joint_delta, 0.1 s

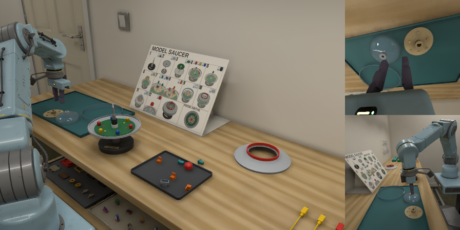R joints -63 50 -21 67 -3 84 12, 432 507 89, -8 -1 -100, -7 100 0, 32. Torso joints 429. Base. Camera -133 -666 552, 67 62 -41, 68 -74 0

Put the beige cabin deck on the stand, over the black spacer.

R476551489434503490536500
